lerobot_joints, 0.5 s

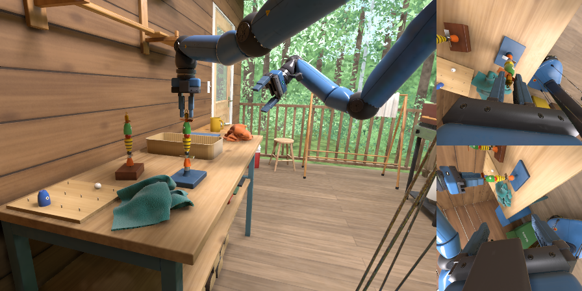R joints 9 24 99 55 -108 21, 581 -122 307, 17 77 -62, 0 -63 -78, 94. L joints -8 61 37 0 -98 138, 729 127 254, 0 0 -100, -76 -65 0, 22. Torso joints 801. Base. Camera 57 675 348, 66 -71 -24, -73 -69 2
{"right_j1.pos": 9.5, "right_j2.pos": 24.4, "right_j3.pos": 99.3, "right_j4.pos": 55.5, "right_j5.pos": -107.7, "right_j6.pos": 21.2, "right_grip.pos": 100, "left_j1.pos": -7.8, "left_j2.pos": 60.8, "left_j3.pos": 37.2, "left_j4.pos": 0.0, "left_j5.pos": -97.9, "left_j6.pos": 138.4, "left_grip.pos": 23, "t1.pos": 801.0, "forward.pos": 0.0, "left.pos": 0.0, "turn_left.pos": 0.0}

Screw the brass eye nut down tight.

{"right_j1.pos": 9.5, "right_j2.pos": 24.4, "right_j3.pos": 99.4, "right_j4.pos": 55.5, "right_j5.pos": -107.8, "right_j6.pos": 21.2, "right_grip.pos": 100, "left_j1.pos": -7.9, "left_j2.pos": 60.5, "left_j3.pos": 37.8, "left_j4.pos": -0.1, "left_j5.pos": -98.1, "left_j6.pos": 161.0, "left_grip.pos": 9, "t1.pos": 801.0, "forward.pos": 0.0, "left.pos": 0.0, "turn_left.pos": 0.0}
